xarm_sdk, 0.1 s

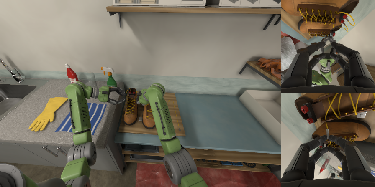R 641 46 209, 58 33 -75, -81 19 -55, 1, tips 18 -9 146, 18 8 146, -18 6 146, -18 -6 146. L 595 156 264, 34 -83 -45, 83 4 56, 14, tips 18 15 147, 18 -15 146, -18 -15 146, -18 15 146. Base. Camera 116 15 730, 74 4 -67, 6 -100 1
right.set_servo_cartesian([641.1, 46.2, 209.3, -143.7, 22.1, -87.9])
right.set_gripper_position(6)
right.move_thumb(18.4, -8.8, 146.2)
right.move_index(18.4, 8.1, 146.0)
right.move_middle(-18.4, 5.5, 145.7)
right.move_ring(-18.4, -6.2, 145.8)
left.set_servo_cartesian([595.0, 156.1, 263.6, 128.9, 44.1, 51.7])
left.set_gripper_position(95)
left.move_thumb(18.4, 15.1, 146.5)
left.move_index(18.4, -15.0, 146.4)
left.move_middle(-18.4, -14.6, 146.5)
left.move_ring(-18.4, 14.5, 146.3)
base.move(0.0, 0.0, 0.0)

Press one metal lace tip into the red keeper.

right.set_servo_cartesian([635.0, 41.5, 220.6, -147.3, 31.0, -88.0])
right.set_gripper_position(0)
right.move_thumb(18.4, -1.9, 143.2)
right.move_index(18.4, -1.3, 141.7)
right.move_middle(-18.4, -2.3, 141.4)
right.move_ring(-18.4, 2.0, 142.5)
left.set_servo_cartesian([595.2, 156.2, 263.4, 128.9, 44.1, 51.7])
left.set_gripper_position(98)
left.move_thumb(18.4, 15.2, 146.5)
left.move_index(18.4, -15.1, 146.3)
left.move_middle(-18.4, -14.7, 146.4)
left.move_ring(-18.4, 14.3, 146.3)
base.move(0.1, -0.1, 0.0)
